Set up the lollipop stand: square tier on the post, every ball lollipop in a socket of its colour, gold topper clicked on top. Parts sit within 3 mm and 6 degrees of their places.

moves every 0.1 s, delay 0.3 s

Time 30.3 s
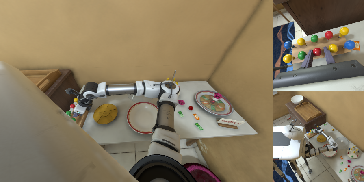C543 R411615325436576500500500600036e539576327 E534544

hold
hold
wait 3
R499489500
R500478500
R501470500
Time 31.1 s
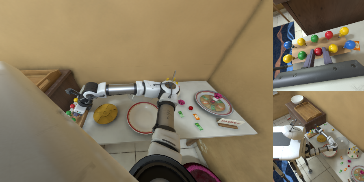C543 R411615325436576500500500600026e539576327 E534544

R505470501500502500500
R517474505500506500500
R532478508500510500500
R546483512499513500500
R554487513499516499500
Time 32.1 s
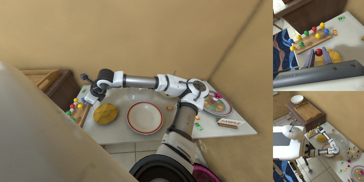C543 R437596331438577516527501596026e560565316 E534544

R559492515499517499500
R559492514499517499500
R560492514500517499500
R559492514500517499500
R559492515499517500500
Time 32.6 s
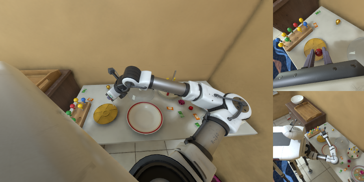C543 R470592338447577535556501583026e585566290 E534544

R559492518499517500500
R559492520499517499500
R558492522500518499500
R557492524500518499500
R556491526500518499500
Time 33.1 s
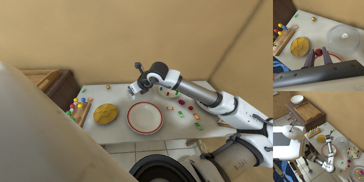C543 R497588345458578547576502565026e594567272 E534544

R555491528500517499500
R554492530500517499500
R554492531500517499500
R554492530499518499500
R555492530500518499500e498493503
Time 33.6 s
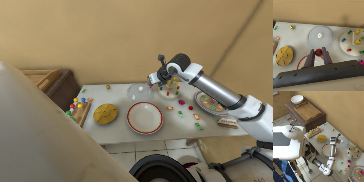C543 R526584357475579556592501539026e598565260 E534544

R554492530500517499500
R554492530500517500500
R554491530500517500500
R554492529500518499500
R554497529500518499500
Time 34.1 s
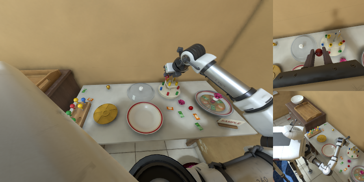C543 R554580372493580560599501510026e597561260 E534544

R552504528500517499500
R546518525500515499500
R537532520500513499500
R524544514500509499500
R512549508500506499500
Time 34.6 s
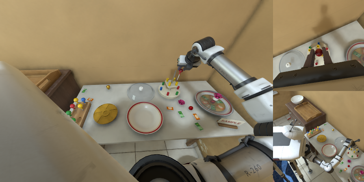C543 R581578386511580559598500481026e595557267 E534544

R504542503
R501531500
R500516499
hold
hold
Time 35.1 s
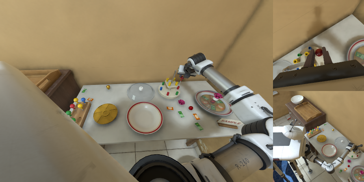C543 R590599391519580557595499469026e595564270 E534544

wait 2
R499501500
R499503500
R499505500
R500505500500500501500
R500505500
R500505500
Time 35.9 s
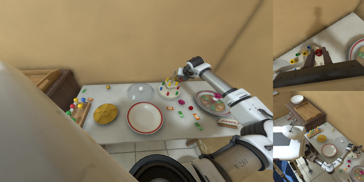C543 R590602391519580557595499469026e595567270 E534544

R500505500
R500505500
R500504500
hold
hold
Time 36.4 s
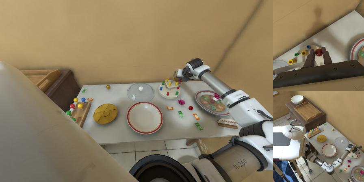C543 R590604391519580557595500469026e595568270 E534544

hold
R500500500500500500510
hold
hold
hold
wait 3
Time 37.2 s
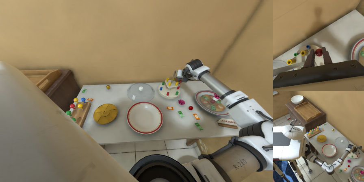C543 R590606391519580557595500469031e595568270 E534544

hold
R497491494500499499500
R494481486499496499500
R487469477497493499500
R479465471496491500500
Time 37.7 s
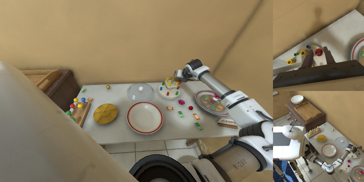C543 R590605391519580557595500469036e596568269 E534544

R467466470495489499500
R457474472495488499500
R448484478495488499500
R443493482495488499500
R440500486495489499500
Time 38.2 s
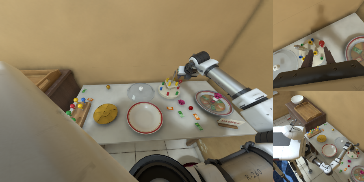C543 R581592380513582555598497480036e596561262 E534544

R440503488495490499500
R440505489496490499500
R440505489496490500500e491495523
R440505488496490500500e489496526
R440504489496490499500
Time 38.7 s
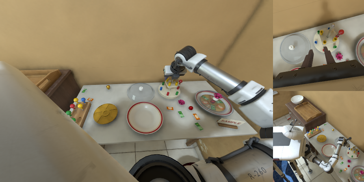C543 R550588371505587549600494502036e593553267 E534544

R440504489496490499500
R440504489496490499500
R440505488496490499500
R440505488496490499500
R441504489496490500500
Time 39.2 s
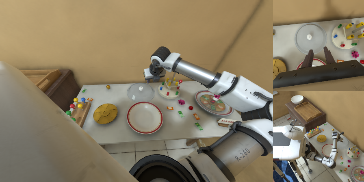C543 R523590366498589545598493518036e588550278 E534544

R441504489496490500500
R441504489496490499500
R440504489496490499500
R440504489496490499500
R441504488496490499500
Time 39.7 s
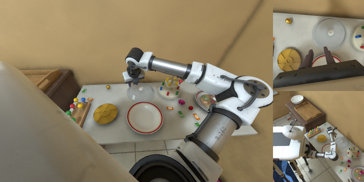C543 R493592361493592537593493535036e576546295 E534544

R441504488496490499500
R441504488496490500500
R441504489496490500500e453505527
R441504489496490499500
R441504488496490499500
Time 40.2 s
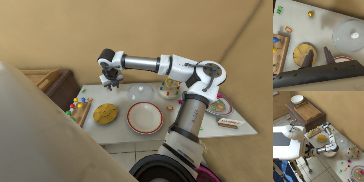C543 R463594355489595529586494551036e555543312 E534544

R441505488497490499500
R443504489497490500500
R447504490497491500500
R458503492497493500500
R471502494498495500500
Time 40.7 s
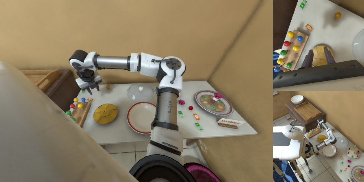C543 R433597350486597520575497566036e530545324 E534544

R485500497499497500500
hold
hold
hold
hold
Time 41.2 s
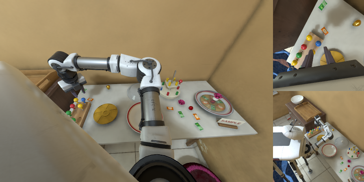C543 R414598346485598514568500574036e512547327 E534544

R499512502
R497524504
R496535505
R495536505
R494531503
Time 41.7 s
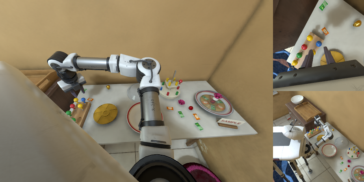C543 R414599346485598514567500574036e512548327 E534544

R494522502500500501500
R496511501
R499504500
hold
R500500500500500500485
